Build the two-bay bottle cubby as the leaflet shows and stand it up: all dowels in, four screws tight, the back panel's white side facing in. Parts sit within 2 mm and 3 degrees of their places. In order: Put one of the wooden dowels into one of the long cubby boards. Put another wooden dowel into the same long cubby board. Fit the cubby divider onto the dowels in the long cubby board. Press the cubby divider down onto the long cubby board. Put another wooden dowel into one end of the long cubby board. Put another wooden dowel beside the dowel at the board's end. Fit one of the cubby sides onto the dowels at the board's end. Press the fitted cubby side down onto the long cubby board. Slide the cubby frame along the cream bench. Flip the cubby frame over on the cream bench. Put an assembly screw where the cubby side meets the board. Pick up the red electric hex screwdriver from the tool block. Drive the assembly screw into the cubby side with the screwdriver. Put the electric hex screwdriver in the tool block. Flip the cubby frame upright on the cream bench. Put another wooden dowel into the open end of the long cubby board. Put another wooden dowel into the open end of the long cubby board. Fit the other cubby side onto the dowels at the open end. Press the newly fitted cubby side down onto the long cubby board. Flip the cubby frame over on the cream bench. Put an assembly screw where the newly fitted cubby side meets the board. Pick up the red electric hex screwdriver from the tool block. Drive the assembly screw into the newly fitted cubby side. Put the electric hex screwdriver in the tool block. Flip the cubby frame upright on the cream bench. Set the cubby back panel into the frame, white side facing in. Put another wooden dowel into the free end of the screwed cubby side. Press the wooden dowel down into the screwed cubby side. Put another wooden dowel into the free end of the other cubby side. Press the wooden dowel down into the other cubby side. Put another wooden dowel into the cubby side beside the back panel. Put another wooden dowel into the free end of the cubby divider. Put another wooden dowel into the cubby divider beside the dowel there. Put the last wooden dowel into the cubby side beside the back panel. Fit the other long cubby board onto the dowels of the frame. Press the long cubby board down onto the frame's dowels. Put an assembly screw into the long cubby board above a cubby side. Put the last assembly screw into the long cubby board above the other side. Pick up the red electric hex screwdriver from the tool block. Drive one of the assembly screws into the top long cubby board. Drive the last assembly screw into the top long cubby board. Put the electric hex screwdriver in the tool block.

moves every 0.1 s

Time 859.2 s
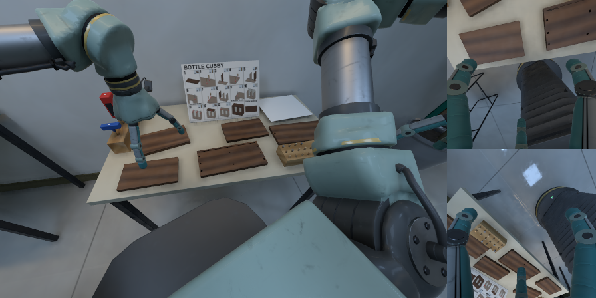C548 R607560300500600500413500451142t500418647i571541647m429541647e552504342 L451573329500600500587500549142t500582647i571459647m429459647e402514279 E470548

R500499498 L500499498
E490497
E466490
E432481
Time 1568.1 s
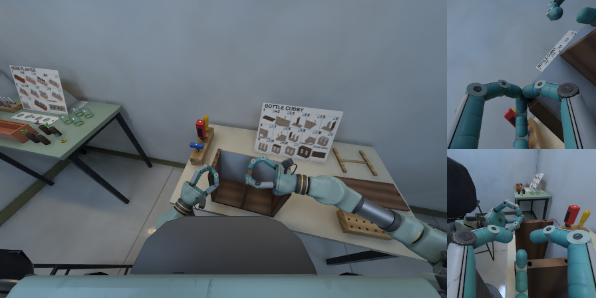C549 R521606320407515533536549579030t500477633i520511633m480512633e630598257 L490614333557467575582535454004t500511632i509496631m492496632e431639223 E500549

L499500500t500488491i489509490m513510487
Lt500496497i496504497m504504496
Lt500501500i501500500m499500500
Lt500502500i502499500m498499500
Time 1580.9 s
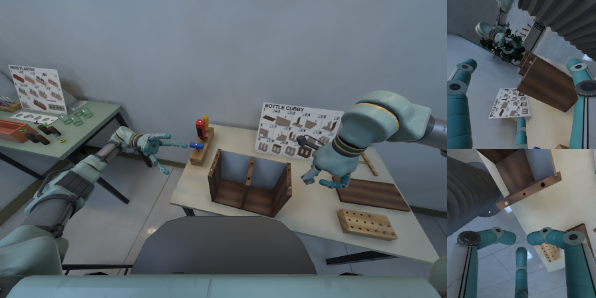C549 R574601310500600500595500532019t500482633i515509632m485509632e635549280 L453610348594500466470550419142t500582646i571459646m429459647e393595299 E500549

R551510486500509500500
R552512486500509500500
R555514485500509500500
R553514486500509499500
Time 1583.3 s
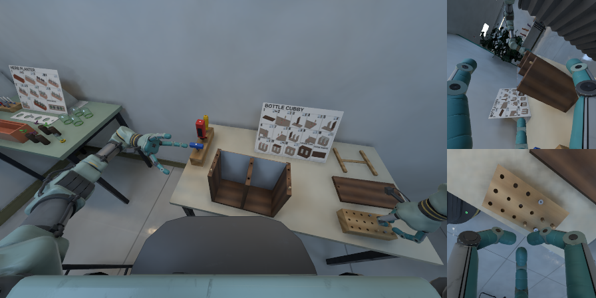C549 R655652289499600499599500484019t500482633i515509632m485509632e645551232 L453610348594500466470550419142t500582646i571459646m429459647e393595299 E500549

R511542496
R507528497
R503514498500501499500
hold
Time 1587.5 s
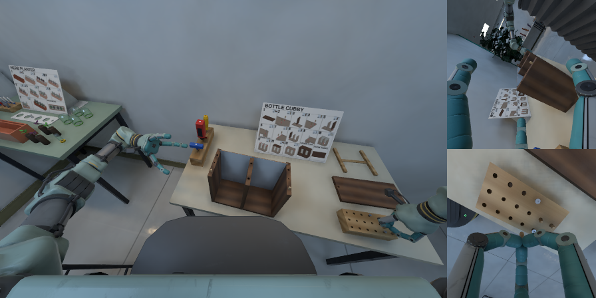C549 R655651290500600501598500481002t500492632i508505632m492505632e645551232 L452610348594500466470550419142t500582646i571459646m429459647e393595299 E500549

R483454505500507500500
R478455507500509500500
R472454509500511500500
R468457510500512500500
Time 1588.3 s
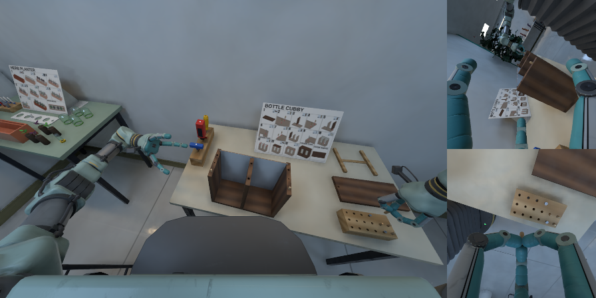C549 R639626296500600501591501459002t500492632i508505632m492505632e645548227 L453610348594500466470550419142t500582646i571459646m429459647e393595299 E500549

R455468515500517500500
R454470515500517501500
R455473515500516500500
R454476515500517500500
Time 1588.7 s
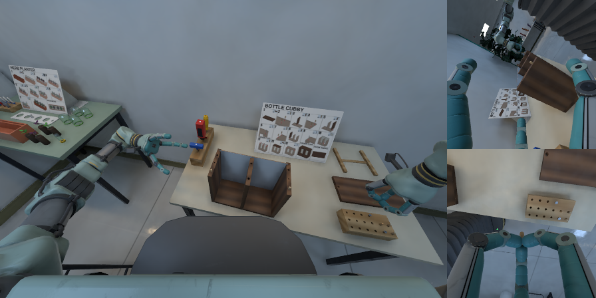C549 R625616301500600501582501443002t500492632i508505632m492505632e646549233 L453610348594500466470550419142t500582646i571459646m429459647e393595299 E500549

R452476517500518500500
R450478517500519501500
R450479517499518501500
R450481516500518500500
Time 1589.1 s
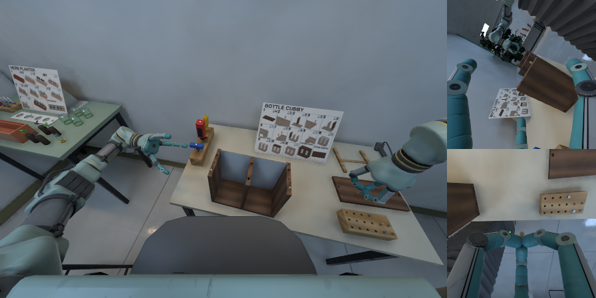C549 R610610306500600501570501428002t500492632i508505632m492505632e645550245 L453610348594500466470550419142t500582646i571459646m429459647e393595299 E500549

R450481517500518500500e491500552 Le502500501
R448483517500519500500
R447483518500520500500
R448485517500519501500
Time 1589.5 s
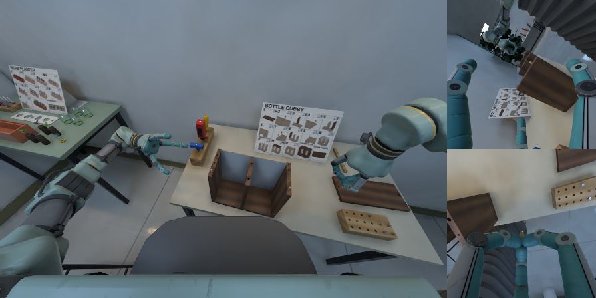C549 R595605312500600501554500416002t500492632i508505632m492505632e643551261 L453610348594500466470550419142t500582646i571459646m429459647e393595299 E500549

R449486517500519501500
R448487517500519501500
R445487518500520500500
R447489518500520500500
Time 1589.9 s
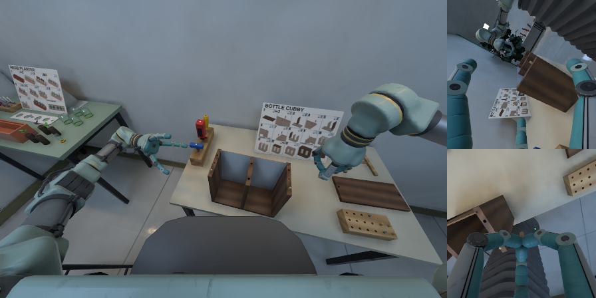C549 R578601318500600501535501406002t500492632i508505632m492505632e636551278 L453610348594500466470550419142t500582646i571459646m429459647e393595299 E500549

R449490517500519500500
R448491518500520501500
R445492518500521501500
R446493518500520501500
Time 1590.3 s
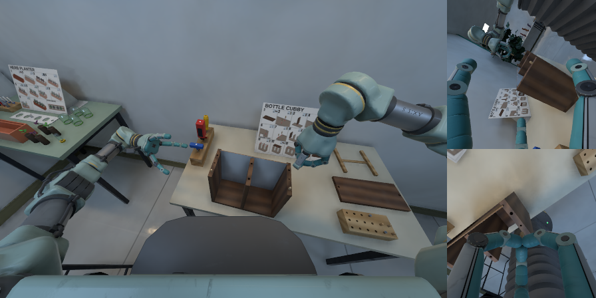C549 R562598324500600500514500401002t500492632i508505632m492505632e625551295 L453610348594500466470550419142t500582646i571459646m429459647e393595299 E500549

R449494517500519500500
R449495517500519500500
R448496518501520500500
R447497518501520500500
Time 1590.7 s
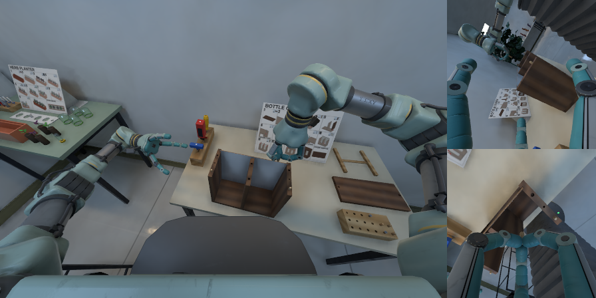C549 R546597330500600500493500400002t500492632i508505632m492505632e611552309 L453610348594500466470550419142t500582646i571459646m429459647e394595299 E500549

R449498517501519500500
R450499516500518501500
R452500516500518501500
R451502517500519501500
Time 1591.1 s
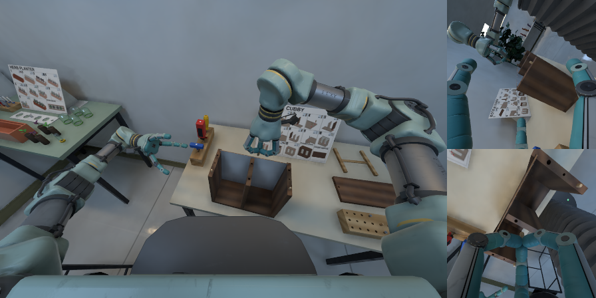C549 R530596336500600500472500404002t500492632i508505632m492505632e596553318 L453610348594500466470550419142t500582646i571459646m429459647e394595298 E500549

R450504518500519500500
R451505517501519500500
R453506516501518500500
R456508515501517500500
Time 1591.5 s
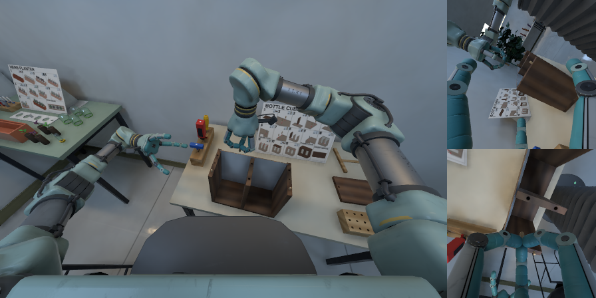C549 R515598342500600500453500412002t500492632i508505632m492505632e581555324 L453610348594500466470550419142t500582646i571459646m429459647e394595298 E500549

R459511514501516501500
R461515513501515501500t500521481i474485470m527485468
R464519512500514501500e462510505
R470524510500512500500
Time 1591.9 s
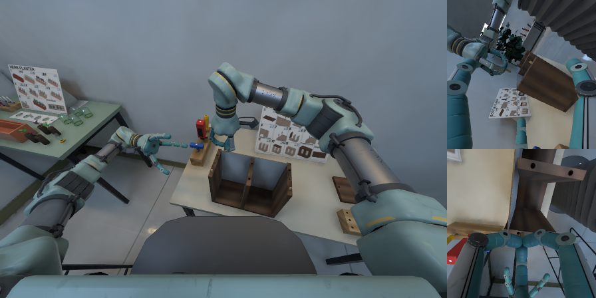C549 R502603347500600500439500421002t500493632i508505632m492505632e568558327 L453610348594500466470550419142t500582646i571459646m429459647e394595298 E500549

R477526508500510500500
R486520504
R493511502501504501500
hold
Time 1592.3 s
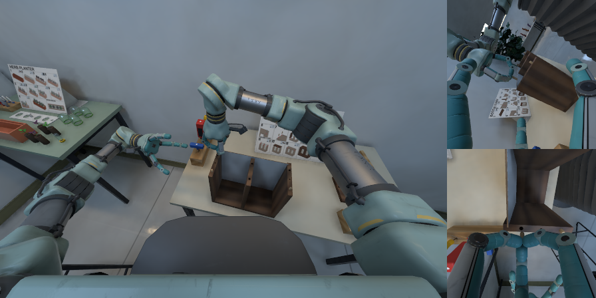C549 R496610349500600500432500426002t500493632i508505632m492505632e562561327 L453610348594500466470550419142t500582646i571459646m429459647e394595298 E500549

hold
R501499498
hold
R502500499
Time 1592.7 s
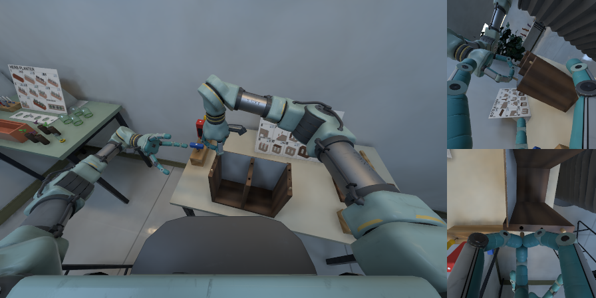C549 R495610350499600501432500427002t500493632i508505632m492505632e562562327 L453610348594500466470550419142t500582646i571459646m429459647e394595298 E500549

R503505499500500499500
R504510499
R504510499
hold
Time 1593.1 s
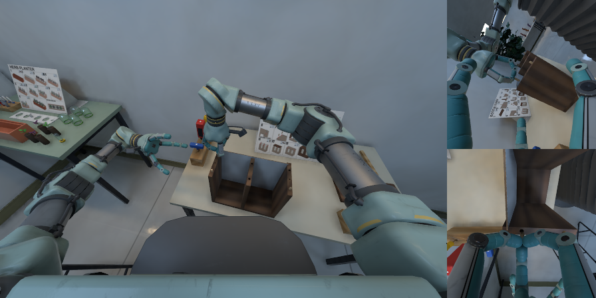C549 R496612350500600501432501427002t500493632i508505632m492505632e562563327 L453610348594500466470550419142t500582646i571459646m429459647e394595298 E500549

hold
hold
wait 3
R503498498
hold
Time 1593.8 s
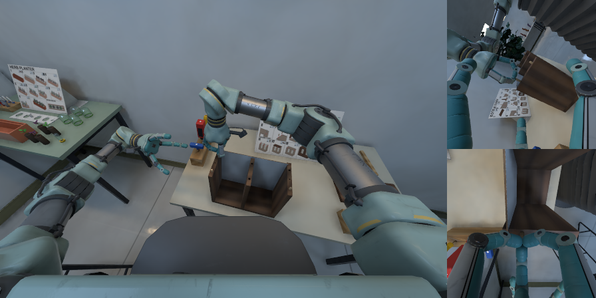C549 R496613350500600501432501427002t500493632i508505632m492505632e562564327 L453610348594500466470550419142t500582646i571459646m429459647e394595298 E500549

hold
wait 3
R500499499
hold
R500500499
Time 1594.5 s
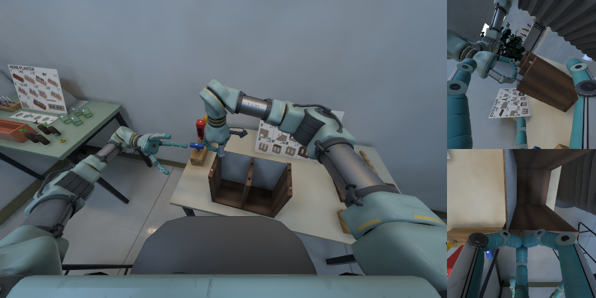C549 R496613350500600501432501427002t500493632i508505632m492505632e562564327 L453610348594500466470550419142t500582646i571459646m429459647e394595298 E500549

R500501499
R501502499
R501502499
R501503499t500520481m528486467
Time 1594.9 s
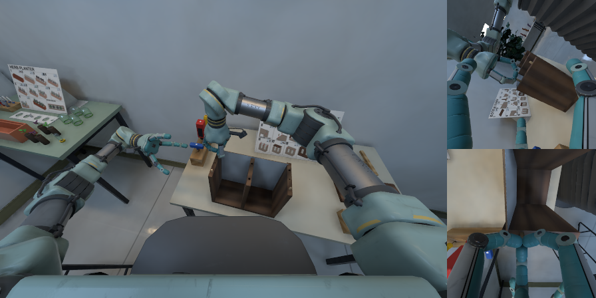C549 R496614350500600501432501427002t500493632i508505632m492505632e562564327 L453610348594500466470550419142t500582646i571459646m429459647e394595298 E500549

R501508499
R501515498499500500500
R501521498
R502526498e499511498
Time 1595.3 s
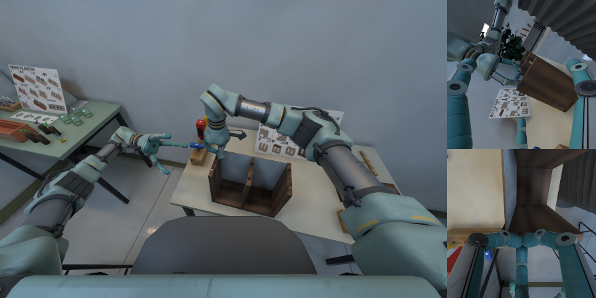C549 R496616350500600500432500427002t500493632i509505632m492505632e562566327 L453610348594500466470551419142t500582646i571459646m429459647e394595299 E500549

R502526498t500520480m526484469
R502525498
R502523498
R502521498t500521482i474485472m526484471
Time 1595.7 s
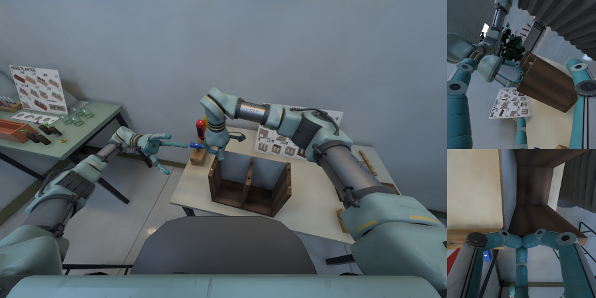C549 R496619351499600501432500427003t500492631i509505630m491505631e562566328 L453610348594500466471551419142t500582646i571459646m429459647e394595300 E500549

R502520498499500499500
R502519498
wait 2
R502513498
R502508498
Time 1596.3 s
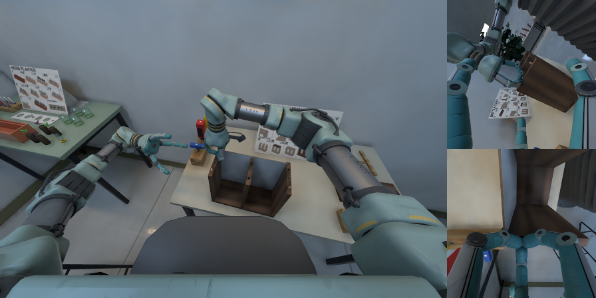C549 R496619351500600501432500427003t500492630i509505630m491505631e562566328 L453610348594500466470551419142t500582646i571459646m429459647e394595300 E500549

R502503498
R502499498t500516488i479488481m521488480
R502499498t500506496i492495494m509495494
Rt500499499i500500499m500500499
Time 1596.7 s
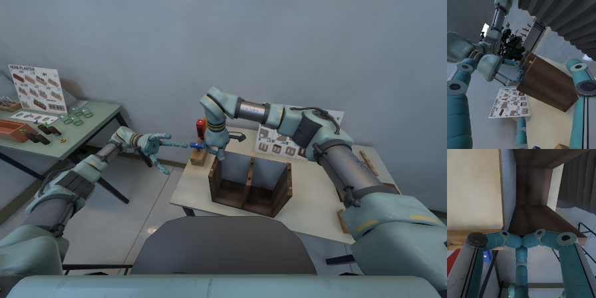C549 R496618350500600500432500427002t500492631i509505631m492505631e562565327 L453610348594500466470550419142t500582646i571459646m429459647e394595299 E500549

Rt500498499i501501499m498501499
Rt500496499i503502499m497502499
Rt500495500i504502500m496502500
Rt500493501i505503501m495503501
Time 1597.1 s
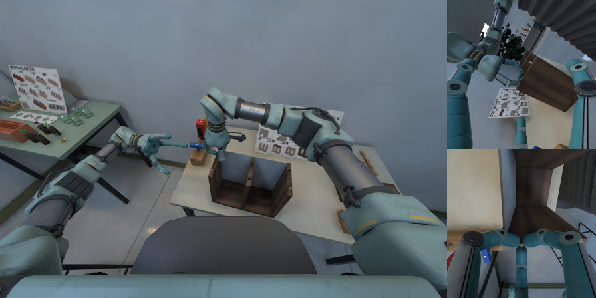C549 R496619350500600500432500427010t500487630i511507630m488507630e562566327 L453610348594500466470550419142t500582646i571459646m429459647e394595298 E500549

Rt500494502i504502502m496502502
Rm497502502
hold
R501496499i501501501
R501484499
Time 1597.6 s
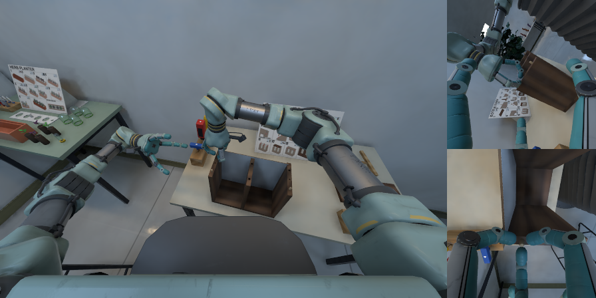C549 R496619350500600500432500427019t500482632i515508632m485509632e562565327 L453610348594500466470550419142t500582646i571459646m429459647e394595298 E500549

R503472498500499500500
R509465496500497500500
R517467493500494500500
R528475491500490500500
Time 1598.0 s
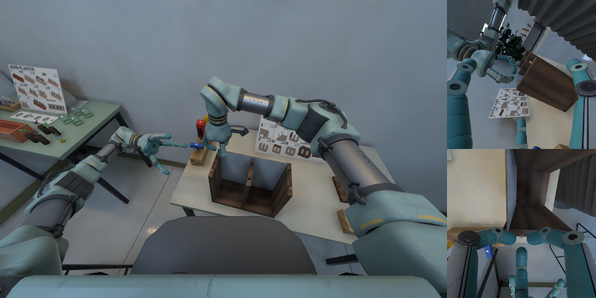C549 R498610349501600500434500425019t500482632i515509632m485509633e564559327 L453610348594500466471550419142t500582646i571459646m429459647e394595298 E500549

R537484488500487500500
R544490486500484500500
R547494484499483500500
R547496484499483500500
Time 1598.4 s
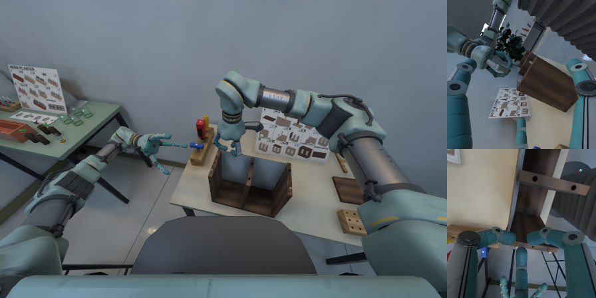C549 R510606345500600500446501416019t500482632i515509632m485509633e577556325 L453610348594500466470550419142t500582646i571459646m429459647e394595298 E500549

R547497484499483500500
R548498484500483500500
R550498483500482500500
R554499482500481500500
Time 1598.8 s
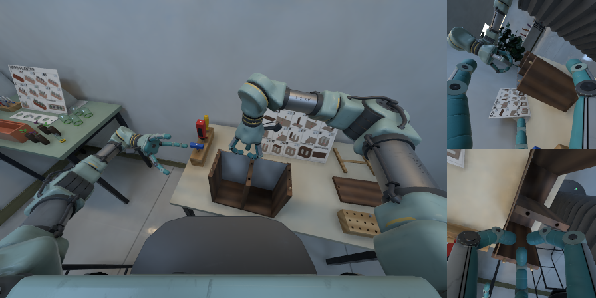C549 R525606340500600500463500407019t500482632i515509632m485509633e591554320 L453610348594500466471550419142t500582646i571459646m429459647e394595298 E500549

R556499481500480500500e552498473
R554500482499481500500
R551500483499482500500
R553502482499482500500
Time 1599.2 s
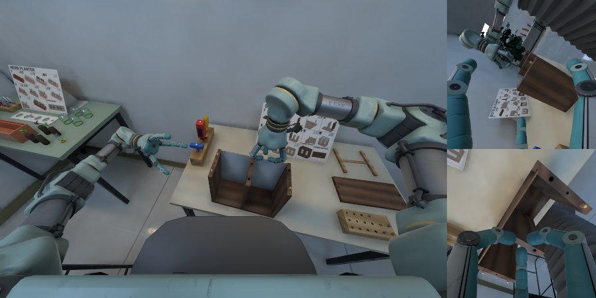C549 R541606335500600500483500402019t500482632i515509632m485509633e607553312 L453610348594500466470550419142t500582646i571459646m429459647e394595298 E500549

R556502481500480500500
R556503481500480500500
R553502482500481500500
R553503482500481500500
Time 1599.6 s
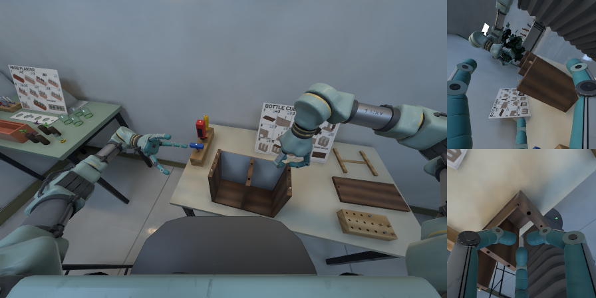C549 R558607330500600500504500400019t500482632i515509632m485509633e621552299 L453610348594500466470550419142t500582646i571459646m429459647e394595299 E500549

R555504482500481500500
R556505482500481500500
R555506481500481500500
R554506481500481500500
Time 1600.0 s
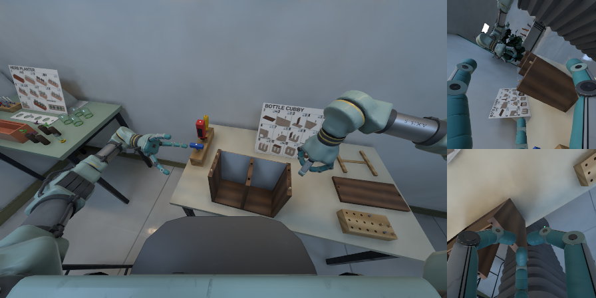C549 R575609324500600500524500403019t500482632i515509632m485509633e633551284 L453610348594500466470550419142t500582646i571459646m429459647e394595299 E500549

R554507481500480500500
R555508481500480499500
R555508482500480499500
R554509482500481499500
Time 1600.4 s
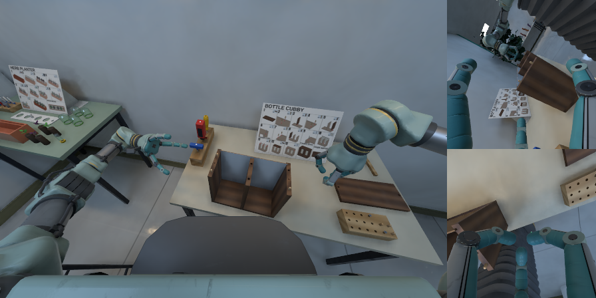C549 R592612319500600500544500410019t500482632i515509632m485509633e641551267 L453610348594500466470550419142t500582646i571459646m429459647e393595299 E500549

R552510482500481500500
R553511482500481500500
R554513481500480500500
R553513482500481500500
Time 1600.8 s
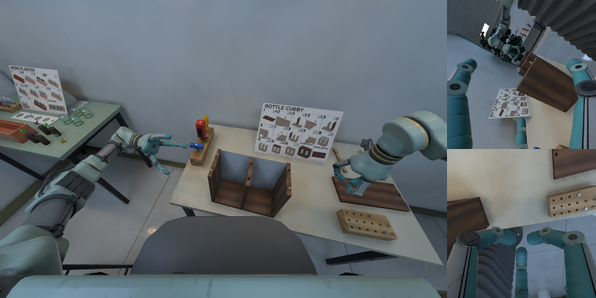C549 R609615313500600500562500422019t500482632i515509632m485509633e644551253 L453610348594500466470550419142t500582646i571459646m429459647e393595299 E500549

R550514483500482500500
R551515483500482499500
R552517482500481499500
R551518482500481499500
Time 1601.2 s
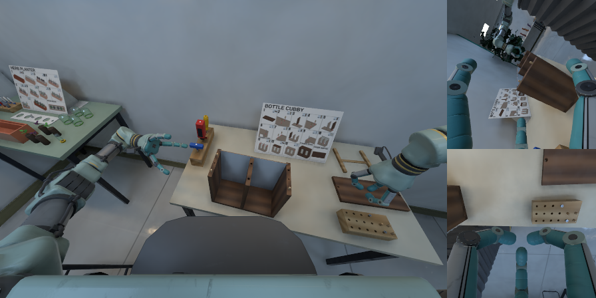C549 R625620308500600499576500435019t500482632i515509632m485509633e646551242 L453610348594500466470550419142t500582646i571459646m429459647e393595299 E500549

R548518483500482500500
R546520484500483500500
R546523484500483500500
R546526484501483499500e499503490
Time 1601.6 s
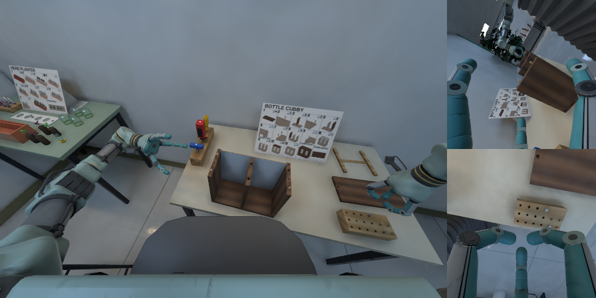C549 R640627303499600499587500451019t500482632i515509632m485509633e646551235 L453610348594500466470550419142t500582646i571459646m429459647e393595299 E500549

R544528484501484499500e499504494
R540529485501485500500e499504499
R537530487500487500500e499503504
R533533488500488500500e500503510
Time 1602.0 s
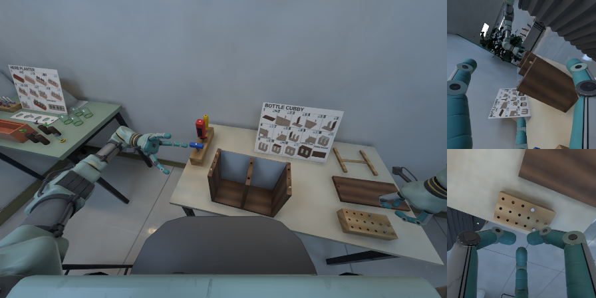C549 R653636299499600500594501467019t500482632i515509632m485509633e645551234 L453610348594500466470550419142t500582646i571459646m429459647e393595299 E500549

R531537489500489499500e500505515
R527544490500489499500e500508520
R523548492501491499500
R517548493501493499500
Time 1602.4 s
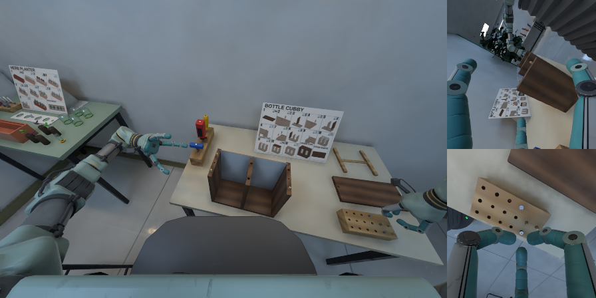C549 R662650296499600499598500478019t500482632i515509632m485509633e645553239 L453610348594500466470550419142t500582646i571459646m429459647e393595299 E500549

R512542494501495499500
R507528496
hold
hold
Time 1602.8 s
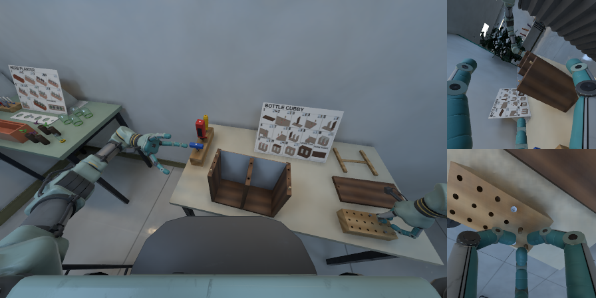C549 R666661294500600500598500482019t500482632i515509632m485509633e645556244 L452610348594500466470550419142t500582646i571459646m429459647e393595299 E500549

hold
R499499499
hold
R499500499
R498505500
